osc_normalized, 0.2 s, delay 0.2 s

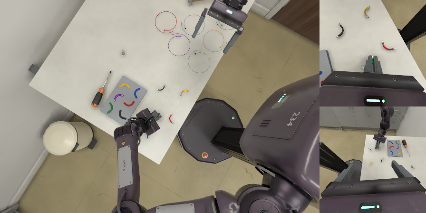R 390 -116 320, -12 73 -67, 97 23 9, 110. L 381 190 16, -19 -53 -83, -94 33 0, 4. Camera 353 214 940, 6 -7 -100, -78 -62 0

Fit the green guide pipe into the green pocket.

[0.000, 0.000, 0.000, 0.000, 0.000, 0.000, -1.00, 0.011, 0.004, 0.070, -0.002, 0.004, 0.028, 1.00]
